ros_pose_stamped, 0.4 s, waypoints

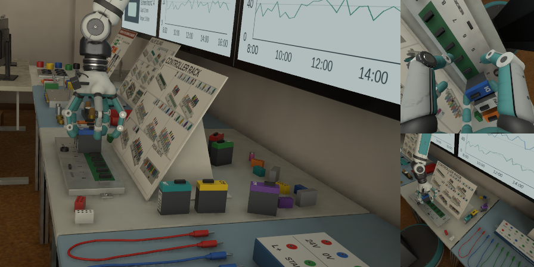R 259 -13 858, -1 -16 -99, -6 99 -16, 92, tips 0 -54 147, 51 -16 146, 35 42 146, -32 42 146, -51 -16 146. Base. Camera 124 -1185 1160, 32 92 -24, 95 -31 9
pose: {position: {x: 0.2589, y: -0.0126, z: 0.8576}, orientation: {x: 0.031, y: -0.996, z: 0.079, w: 0.006}}
gripper: {position: 0.0915}
thumb: {thumb_x: 0.0000, thumb_y: -0.0537, thumb_z: 0.1467}
index: {index_x: 0.0506, index_y: -0.0165, index_z: 0.1464}
middle: {middle_x: 0.0352, middle_y: 0.0419, middle_z: 0.1462}
ring: {ring_x: -0.0321, ring_y: 0.0420, ring_z: 0.1458}
little: {little_x: -0.0505, little_y: -0.0165, little_z: 0.1464}
base: {forward: 0.0000, left: 0.0000, turn_left: 0.000}

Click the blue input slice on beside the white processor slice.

pose: {position: {x: 0.2600, y: -0.0135, z: 0.8635}, orientation: {x: 0.031, y: -0.996, z: 0.089, w: 0.005}}
gripper: {position: 0.0786}
thumb: {thumb_x: 0.0000, thumb_y: -0.0538, thumb_z: 0.1467}
index: {index_x: 0.0506, index_y: -0.0162, index_z: 0.1467}
middle: {middle_x: -0.0073, middle_y: 0.0374, middle_z: 0.1364}
ring: {ring_x: 0.0050, ring_y: 0.0397, ring_z: 0.1379}
little: {little_x: -0.0508, little_y: -0.0170, little_z: 0.1465}
